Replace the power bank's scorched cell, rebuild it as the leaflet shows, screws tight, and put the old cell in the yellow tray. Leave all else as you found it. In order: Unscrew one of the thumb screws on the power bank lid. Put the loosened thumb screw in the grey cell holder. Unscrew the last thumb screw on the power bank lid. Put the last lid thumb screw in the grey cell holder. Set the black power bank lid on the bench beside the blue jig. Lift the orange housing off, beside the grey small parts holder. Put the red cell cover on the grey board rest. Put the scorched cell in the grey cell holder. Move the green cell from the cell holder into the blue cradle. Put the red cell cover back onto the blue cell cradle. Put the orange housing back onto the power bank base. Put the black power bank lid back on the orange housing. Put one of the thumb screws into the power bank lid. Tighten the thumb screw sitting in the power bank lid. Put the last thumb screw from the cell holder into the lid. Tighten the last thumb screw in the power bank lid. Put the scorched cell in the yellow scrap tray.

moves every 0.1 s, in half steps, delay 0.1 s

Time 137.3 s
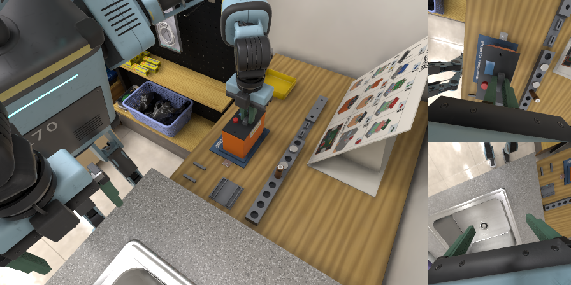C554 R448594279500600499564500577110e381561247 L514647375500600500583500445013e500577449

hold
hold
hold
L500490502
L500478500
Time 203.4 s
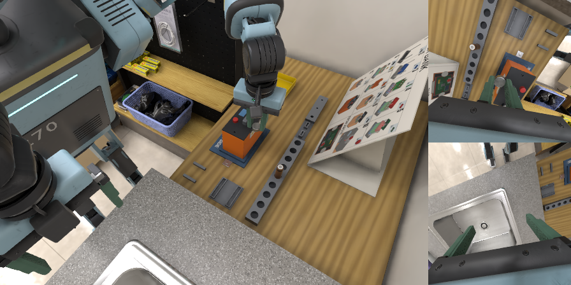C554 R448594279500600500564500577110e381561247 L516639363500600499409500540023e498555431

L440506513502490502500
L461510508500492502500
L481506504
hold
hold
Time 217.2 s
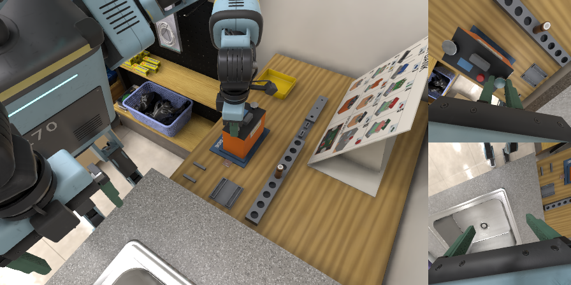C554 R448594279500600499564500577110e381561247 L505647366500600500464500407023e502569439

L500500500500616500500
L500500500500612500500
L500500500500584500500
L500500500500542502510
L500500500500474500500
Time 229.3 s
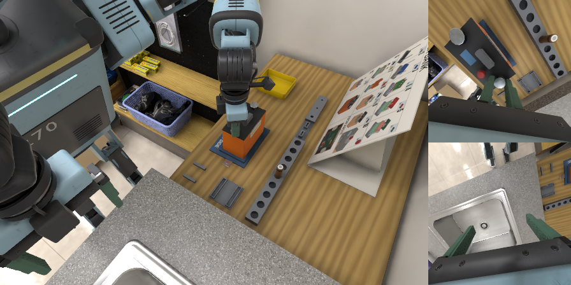C554 R448594279500600499564500577110e381561247 L505647366500600500486500401023e502570439

L500500500500618500500
L500500500500618500500
L500500500500610500500
L500500500500582500500
L500500500500542500510
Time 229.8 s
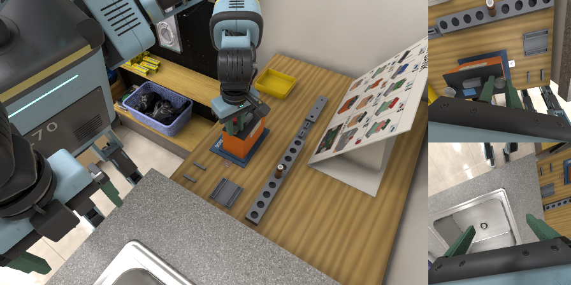C554 R448594279500600499564500577110e381561247 L505647366500600500407500463023e502571440

L500500500500476500500
L500500500500416500500e500500498
L500500500500388500500
L500500500500384500500
L500500500500384500500
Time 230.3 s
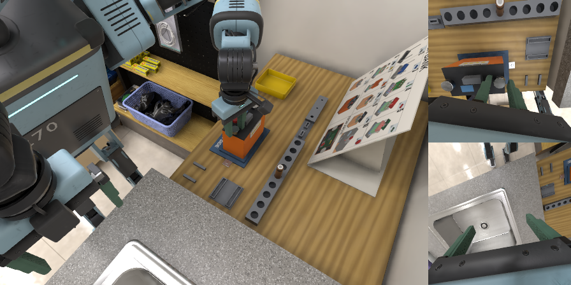C554 R448594279500600499564500577110e381561247 L505647366499600500430500429033e502570440

L500500500500384500500e498494498
L500500500500384500500
L500500500500386500500e500498500
L500498500500386500500
L500500500502384500500
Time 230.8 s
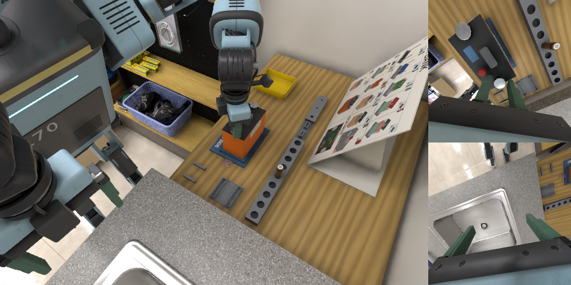C554 R448594279500600499564500577110e381561247 L505647366499600500530500405033e502568439

L500502500502384500500
L500500500500384498500e498494498
L500500500500384498500
L500500500500384500500
L500498500500384500500
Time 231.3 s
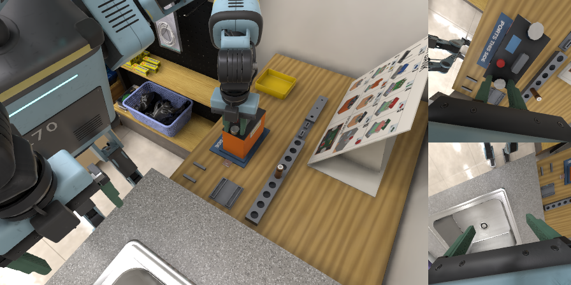C554 R448594279500600499564500577110e381561247 L505647366500600501598500483033e501566438

L500500500500384500500e498492498
L500500498500386500500
L500500500500386500500
L500500500500384500500
L500500500500384500500e496490496
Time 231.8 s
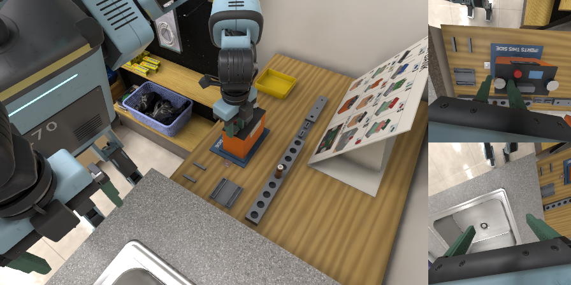C554 R448594279500600499564500577110e381561247 L505647366499600501561500579033e500563437

L500500500500384498500
L500500502500384500500
L500498500500384500500e496488496
L500500500500386500500
L500500500500386498500
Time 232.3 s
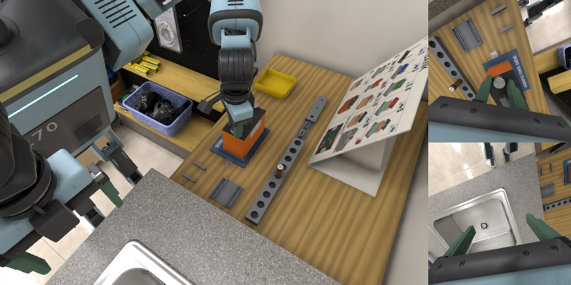C554 R448594279500600499564500577110e381561247 L505647366499600501458499591033e499559435

L500500500500390498500
L500500500500418500500
L500500500500450500479
L502500500500474500500
L500500500500488500500
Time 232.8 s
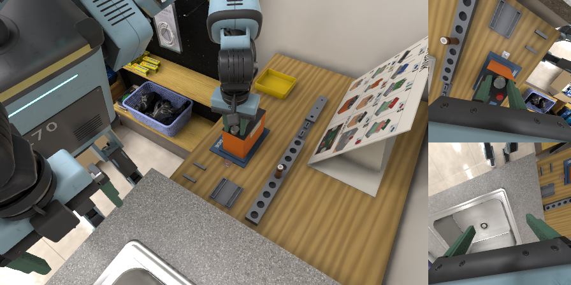C554 R448594279500600499564500577110e381561247 L505647366499600501404499529031e498555433

L500500500500494500500
hold
hold
hold
hold
L500500500500548500500
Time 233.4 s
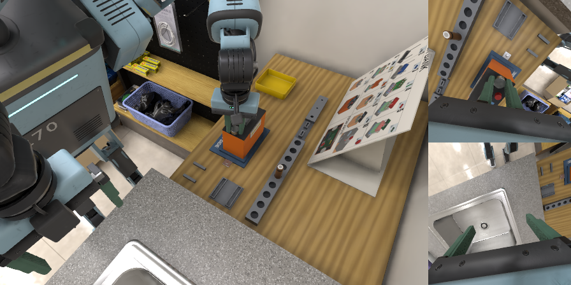C554 R448594279500600499564500577110e381561247 L505647366499600501403499523023e498554433

L500500500500596500500
L500500500500614500500
L500500500500616502500e509526513
L500500500500616502500
L500500500500614502500
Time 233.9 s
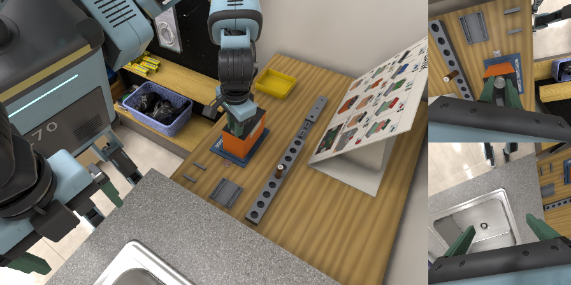C554 R448594279500600499564500577110e381561247 L505647366499600500458499591023e499559435

L500500500500614500500
L500500500500614500500
L500500502500616500500
L500500502500616500500
L500500502500614500500e503514506
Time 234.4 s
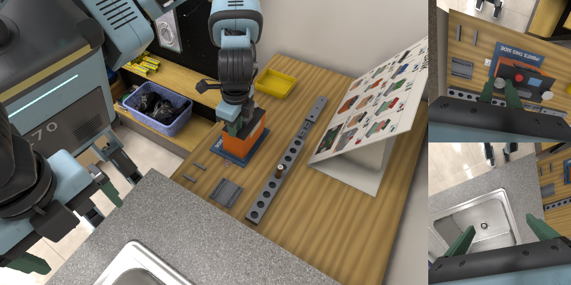C554 R448594279500600499564500577110e381561247 L505647366500600500560500580023e500562437

L500500502500614500500
L500500502500616500500
L500502500502616500500e504512500
L500502500502616500500
L502500502500616502500
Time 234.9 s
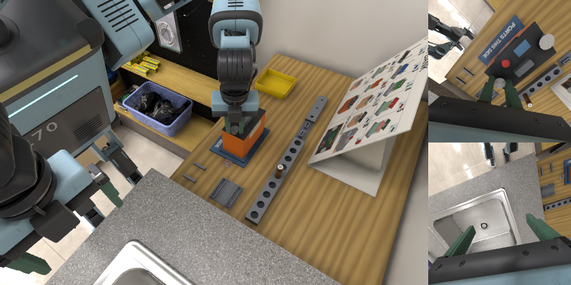C554 R448594279500600499564500577110e381561247 L504647366500600501597500475023e501566438

L502500502500616502500
L502502502500614500500e503514506
L502502500500614500500
L502500500500616500500
L502500500500618500500
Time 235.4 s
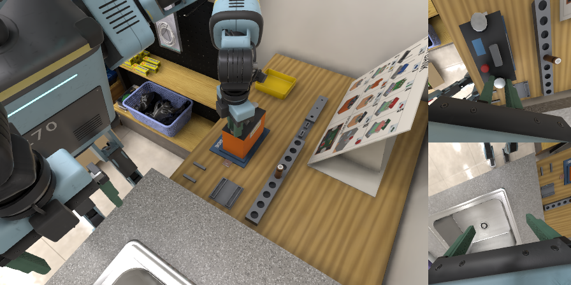C554 R448594279500600499564500577110e381561247 L504647366499600500524500403023e502568439

L502500500500616500500
L502500500500616500500e502510502
L500500500500612500500
L498502502500584500500
L500502502500556500500
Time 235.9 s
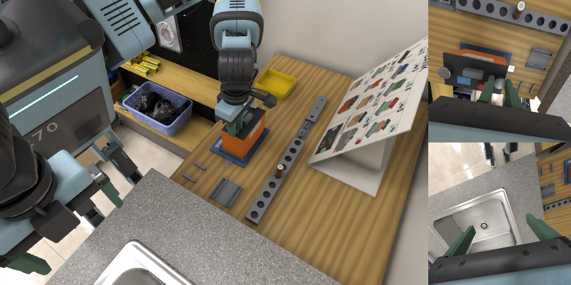C554 R448594279500600499564500577110e381561247 L505647366499600501437500422024e502570439

L500502502500548500500
L500502500500548500500
L500502500500532500500
hold
L500500502500504500500
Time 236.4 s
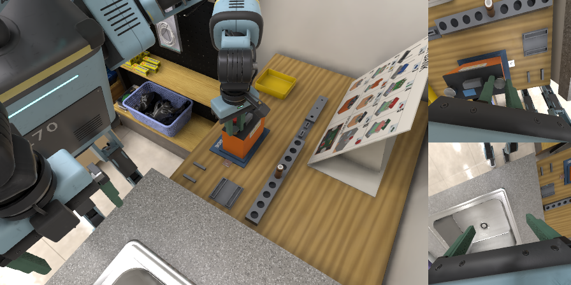C554 R448594279500600499564500577110e381561247 L505647366500600500414500450023e502570439

hold
hold
L500502500500500500510
hold
L502500500
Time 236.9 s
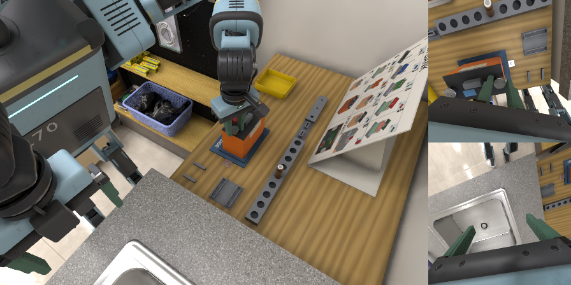C554 R448594279500600499564500577110e381561247 L504647366499600500413500450033e502570440

hold
L500496500
L500486500500498500500
L502472498500490500500
L513470487500458500500e501492492
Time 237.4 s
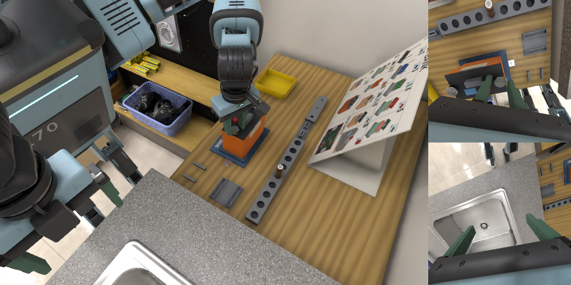C554 R448594279500600499564500577110e381561247 L505644366500600500415500447033e502569440

L529478475500424500500
L551496461500400500500
L566514449500388500500
L575532442500382500500
L575542440500382500490
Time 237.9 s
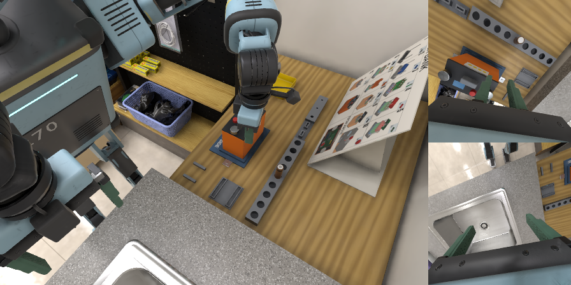C554 R448594279500600499564500577110e381561247 L517643356499600500479500402033e503566431

L571548446500384500500
L562546451500386498500e512524425
L546536465500396498500e506518446
L531524477498412498500
L515512490498448498500
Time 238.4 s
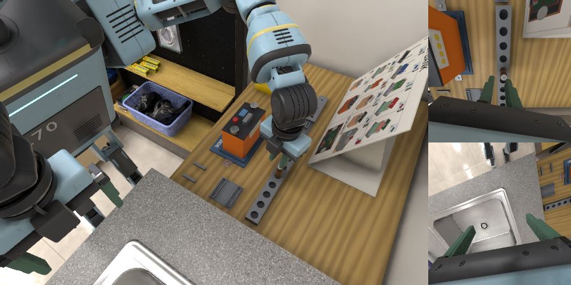C554 R448594279500600499564500577110e381561247 L534655343499600500578501438023e507570409

hold
L500500500500498500500
hold
L500502500
L500508500
L502516502
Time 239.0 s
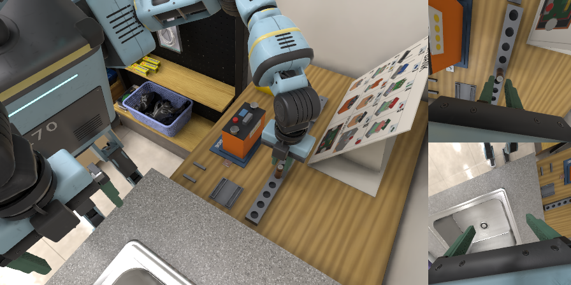C554 R448594279500600499564500577110e381561247 L534656343499600500583501444023e507570408

L502520502
L500520500
L500518500
L500516500
L500510500
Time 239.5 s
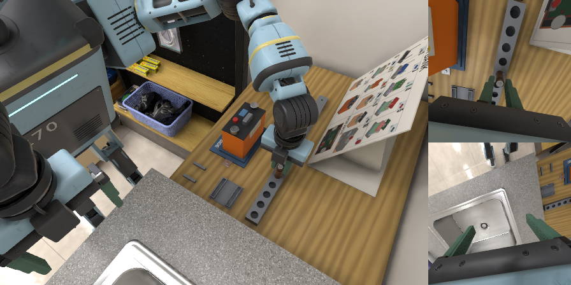C554 R448594279500600499564500577110e381561247 L534661343499600500583501444023e507572407

L500504500500500500485
L500502500
L500504500
hold
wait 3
L500486500
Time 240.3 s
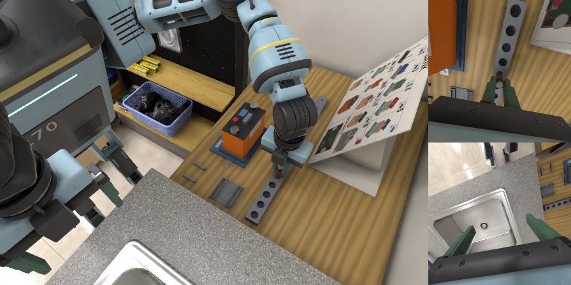C554 R448594279500600499564500577110e381561247 L534662343499600500583501444017e507573407

L500468502
L501458510
L501458526
L504458553
L508458575
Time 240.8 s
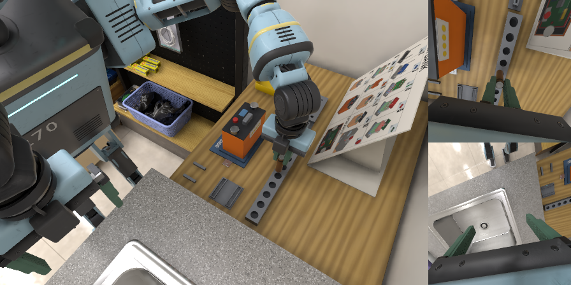C554 R448594279500600499564500577110e381561247 L535652349500600500583500444017e506568415

L510464594
L509474602
L508484604
L510490606
L510496606
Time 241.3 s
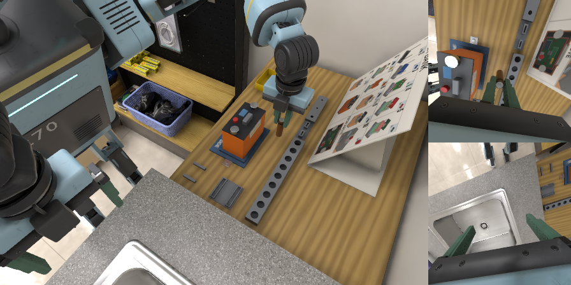C554 R448594279500600499564500577110e381561247 L537645373500600500583500444017e503567435

L510502606
L510506606
L510508606
L510510604
L510510606
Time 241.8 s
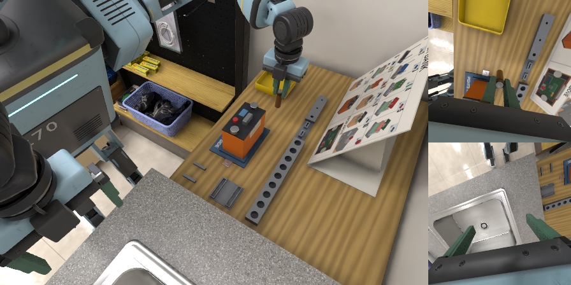C554 R448594279500600499564500577110e381561247 L540646402500600500583500444017e494578460

L510512606
L510516604
L511518598
L508516589e467556524
L507512567e476532515
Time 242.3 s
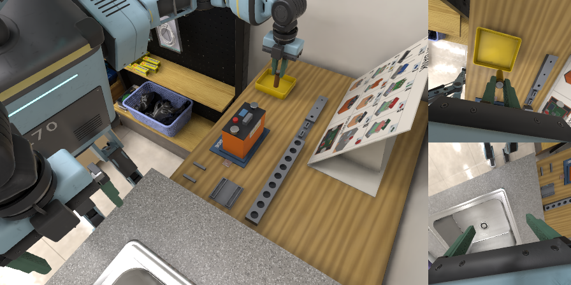C554 R448594279500600499564500577110e381561247 L543650429500600499583500444017e482601474

L505508545
L506502521500500500500
hold
L500498500
hold
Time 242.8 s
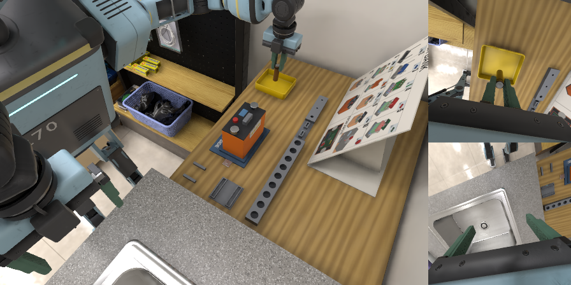C554 R448594279500600499564500577110e381561247 L544652438499600500583500444017e478606477

L500502500
L500518500502498498500
L500532500
L500536500502500498500
L500532500
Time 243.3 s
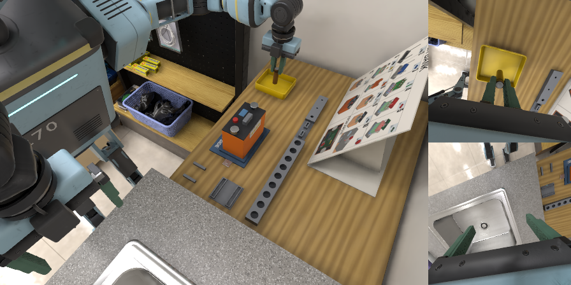C554 R448594279500600499564500577110e381561247 L543656438500600501583501445017e478606477

L500524500
L500518500
L500512500
L500508500500500500510
L500504500500500500507
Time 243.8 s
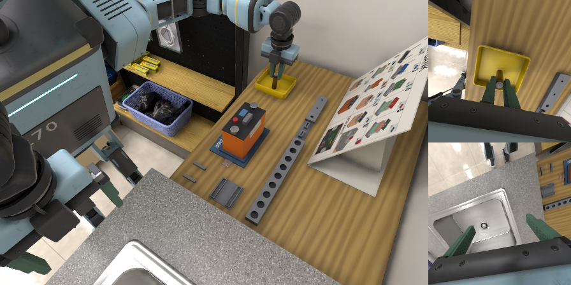C554 R448594279500600499564500577110e381561247 L543662438500600502583501445022e478607477

L502502500
L502498500
hold
hold
hold
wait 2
